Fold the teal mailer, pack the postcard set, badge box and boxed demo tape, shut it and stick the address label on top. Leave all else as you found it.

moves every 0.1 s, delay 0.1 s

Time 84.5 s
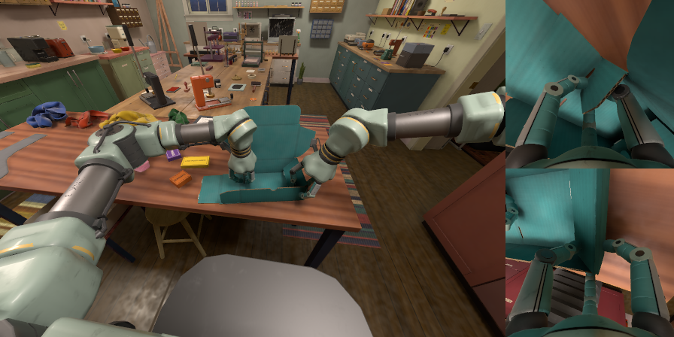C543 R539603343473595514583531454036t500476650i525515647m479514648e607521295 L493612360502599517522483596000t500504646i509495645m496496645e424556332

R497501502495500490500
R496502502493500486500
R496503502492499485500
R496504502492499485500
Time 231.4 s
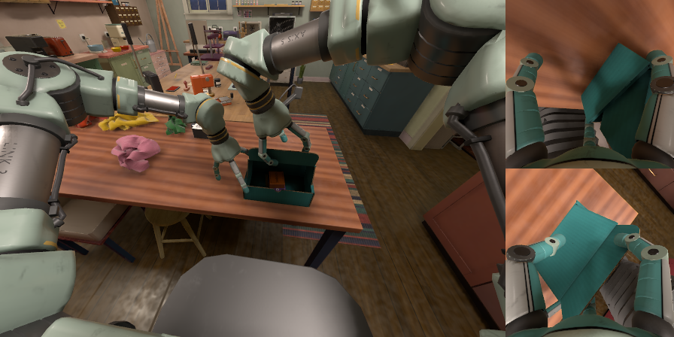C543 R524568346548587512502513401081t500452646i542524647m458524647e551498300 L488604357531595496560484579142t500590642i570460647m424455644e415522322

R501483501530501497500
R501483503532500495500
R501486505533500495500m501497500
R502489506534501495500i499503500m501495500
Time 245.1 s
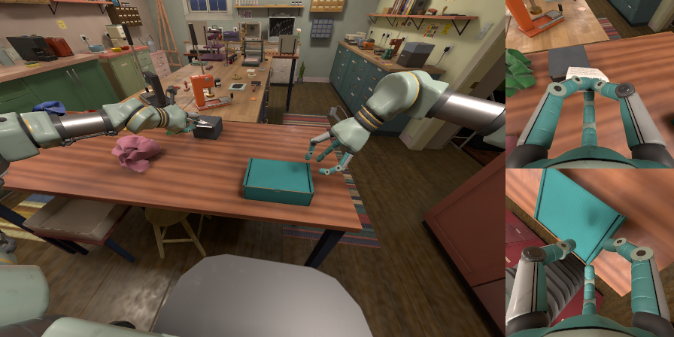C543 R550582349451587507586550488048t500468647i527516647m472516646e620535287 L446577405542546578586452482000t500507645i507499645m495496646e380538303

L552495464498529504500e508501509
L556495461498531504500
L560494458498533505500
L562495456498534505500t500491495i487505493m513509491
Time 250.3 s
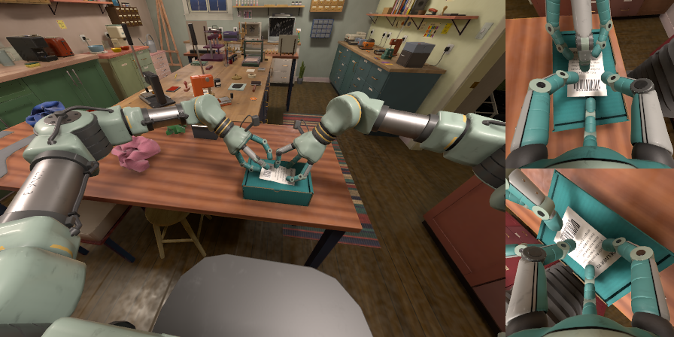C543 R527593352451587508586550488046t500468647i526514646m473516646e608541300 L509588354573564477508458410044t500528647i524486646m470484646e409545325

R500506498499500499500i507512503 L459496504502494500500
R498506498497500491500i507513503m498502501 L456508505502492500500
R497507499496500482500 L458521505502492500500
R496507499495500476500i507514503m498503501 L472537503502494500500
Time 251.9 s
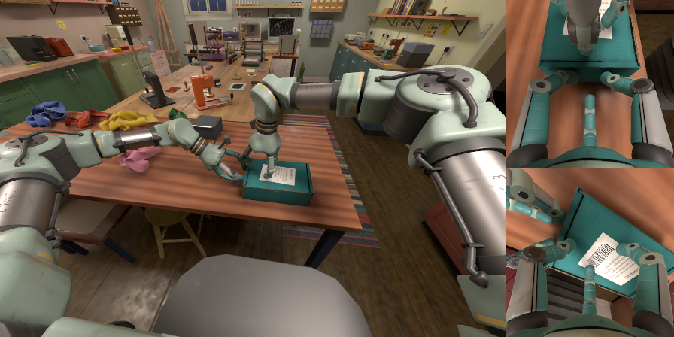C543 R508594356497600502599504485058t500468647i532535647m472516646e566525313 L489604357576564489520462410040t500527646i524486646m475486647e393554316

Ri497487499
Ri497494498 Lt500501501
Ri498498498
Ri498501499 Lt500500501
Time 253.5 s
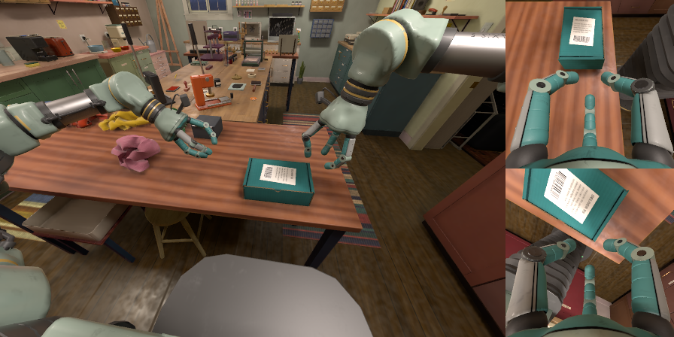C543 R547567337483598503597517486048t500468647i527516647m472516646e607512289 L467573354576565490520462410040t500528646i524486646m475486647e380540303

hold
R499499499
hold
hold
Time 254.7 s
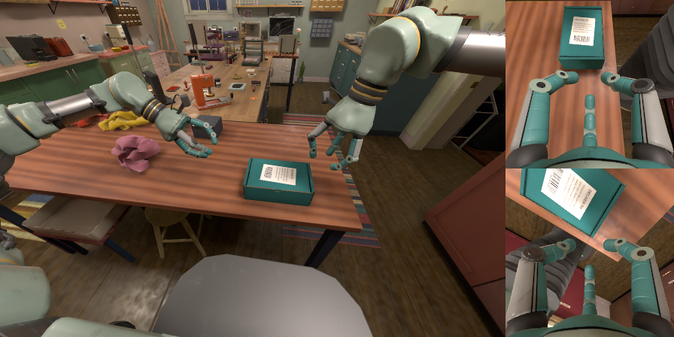C543 R548567336483599503597517486048t500468647i527516647m472516646e610512287 L467573354576565490520462410040t500528646i524486646m475486647e380540303

hold
hold
hold
hold
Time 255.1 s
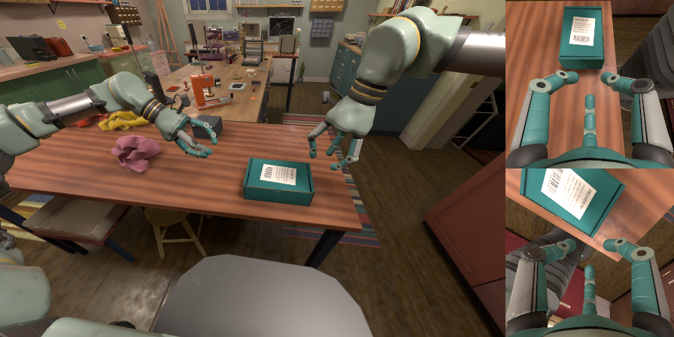C543 R548567336483599503597517486048t500468647i527516647m472516646e610512287 L467573354576565490520462410040t500528646i524486646m475486647e380540303

done
